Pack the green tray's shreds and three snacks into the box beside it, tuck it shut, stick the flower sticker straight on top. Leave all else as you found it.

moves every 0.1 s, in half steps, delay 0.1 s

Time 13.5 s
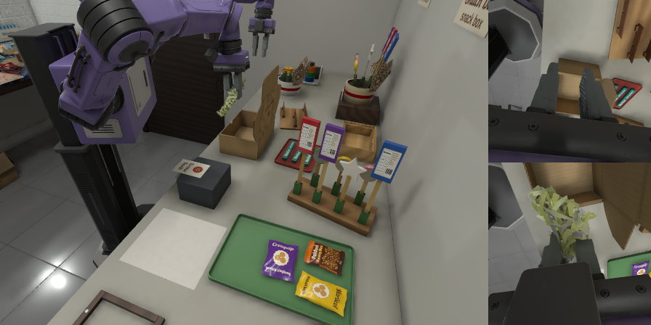C536 R496578443509599495594489466019e449519372 L517567525493598482594500466028e440521558

R557590584
R548582568
R531556545
hold
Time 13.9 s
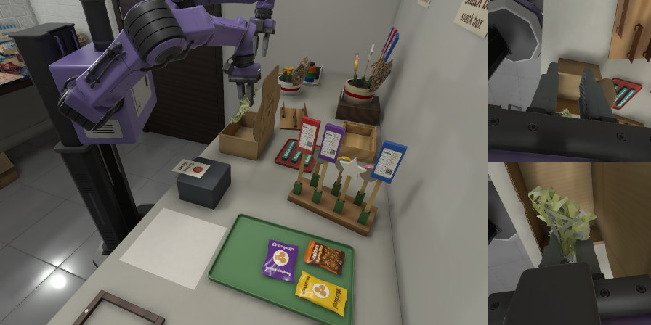C536 R505592457509599496594490466019e460524387 L517568525493598482594500466028e440522558

hold
hold
R500502500
hold
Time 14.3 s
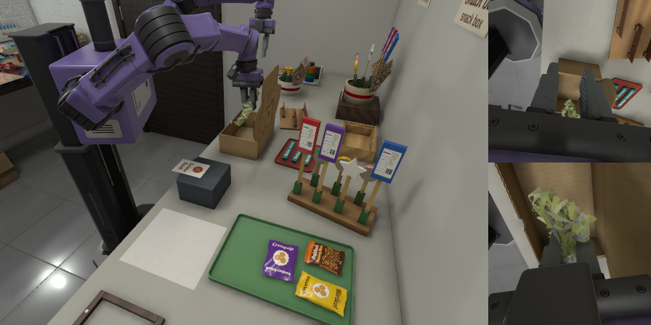C536 R507595460510599496594489466019e462526390 L517567525493598482594500466028e440522558

R500502500
R500522500
R500554500
R500584502e524534502
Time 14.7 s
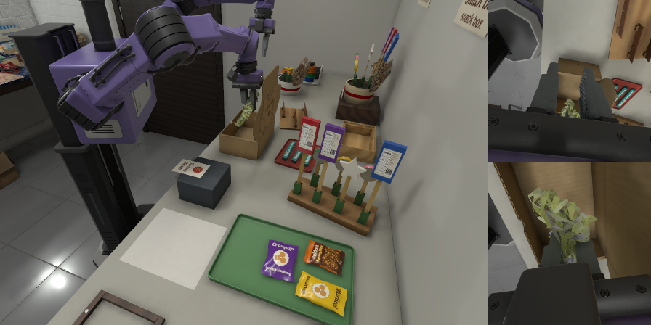C536 R507597460510599496594489466019e462526390 L517567525493598482594500466028e440522558

R500604502
R500610502
R500606500
R500592500502502500500
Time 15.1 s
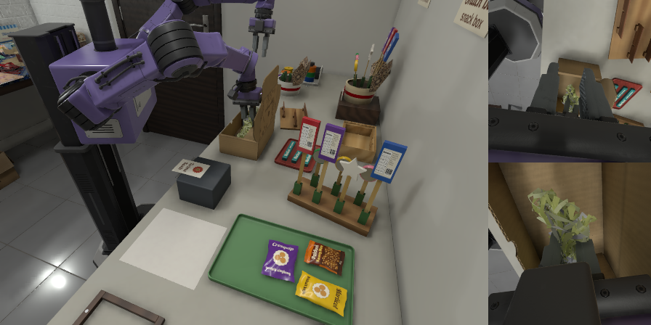C536 R508613460510599496594489466019e466532391 L517568525493598482594500466028e440521558

R500578500502502500540e519538505
R500554498500500500540
R500530500500500500540
hold
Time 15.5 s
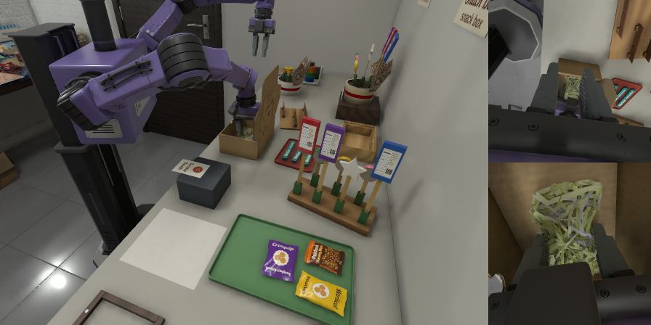C536 R508626460509599496593490466060e470538392 L517568525493598482594500466028e440521558

R500502500
hold
hold
R498468500
R498434502
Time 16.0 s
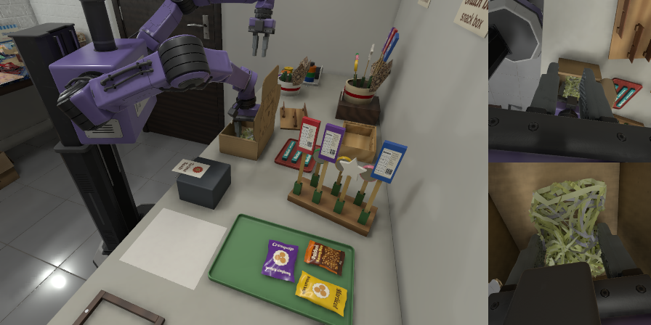C536 R508626460510599496593490466067e470538392 L517567525493598482594500466028e440521558

R496398501e476456488
R492384499e470452483
R484390485e468454473
R473408467
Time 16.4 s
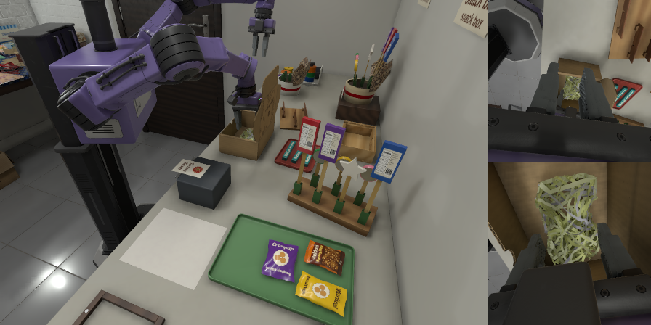C536 R507613460510599496593489466067e467532391 L517567525493598482594500466028e440522558

R457436440
R443460416502498502500
R431480390501496504500e444490384
R425494371e434508366
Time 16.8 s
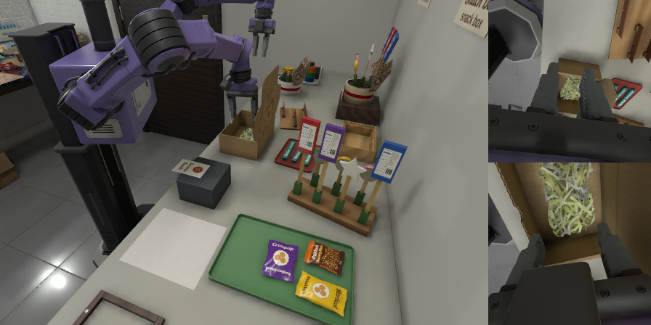C536 R502601453510599497593490466067e460526381 L517568525493598482594500466028e440521558

R436502356501496506500e427526361
R456508347499496506503e423544362
R479510339499496506500e420560370
R500512336499494506500e420572382
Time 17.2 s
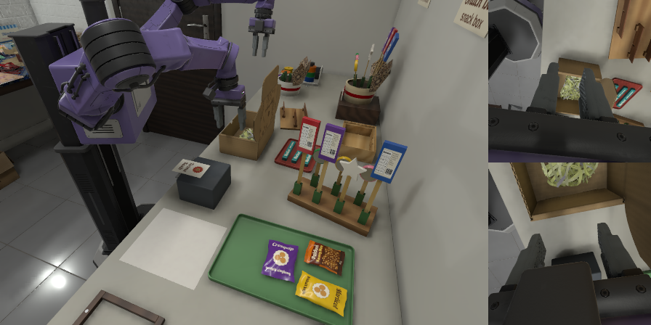C536 R492600431508600498594492468070e449529359 L517567525493598482594500466028e440522558

R520512335501494506500e425578401
R534512335501496506503e432578420
R546512337499496506500e443572438
R554510339499496506500e457564455
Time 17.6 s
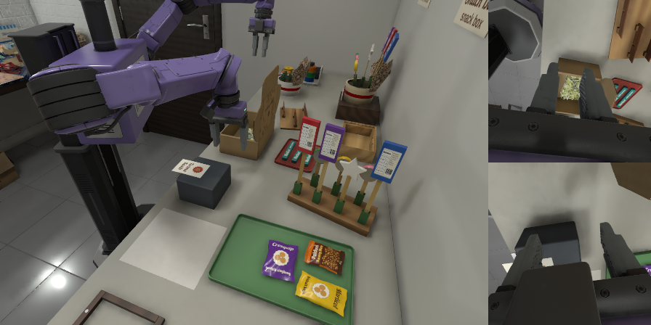C536 R493601405505600500595495471073e436541341 L517567524493598482594500466028e440522558

R560512339499496506500
R564512340499496506500
R568512341499496504500
R570512341499496504500
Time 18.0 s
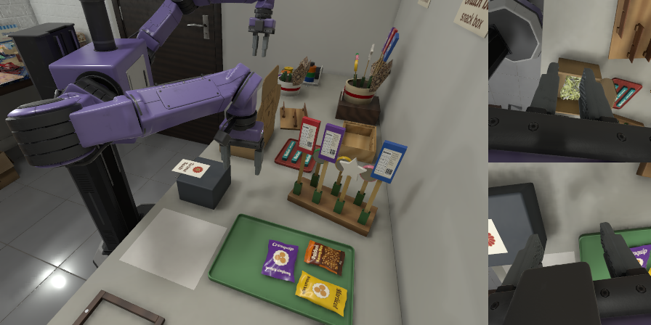C536 R503602380502600501596498473073e430550335 L517567525493598482594500466028e440521558

R572514341
R572514343498498502500
R569516345
R566520353e551504524
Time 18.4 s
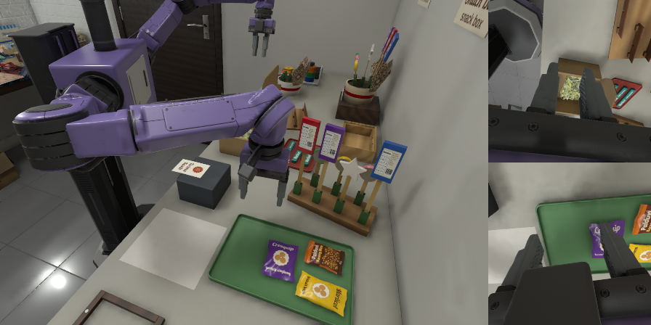C536 R514604355500600501597500475073e432551336 L517567525494598482594500466028e440521558

R557524373
R546526400
R528520436
R516512466
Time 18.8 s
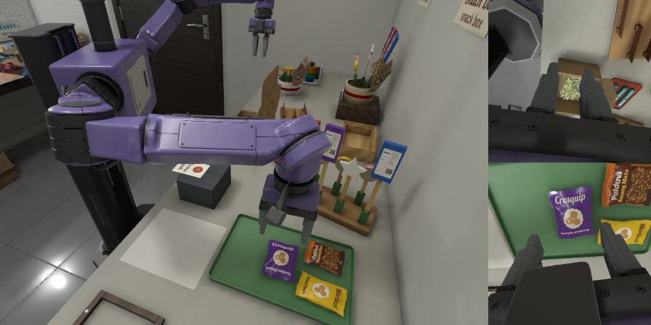C536 R524608334499600501597501475073e440551340 L517568524493598482594500466028e440522558

hold
hold
hold
hold
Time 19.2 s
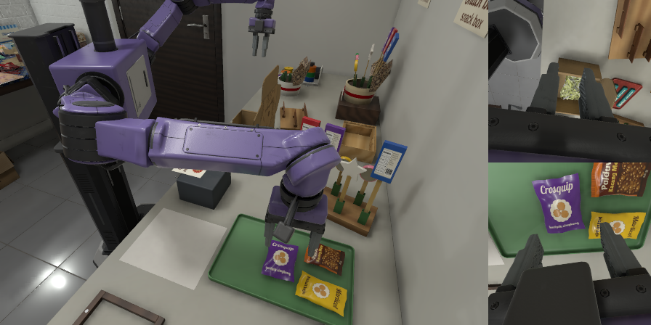C536 R525609330500600500597500475073e442552341 L517567525493598482594500466028e440522558

R496532512500502500500
R493560521498504500500
R492582525498506500500
R493584521
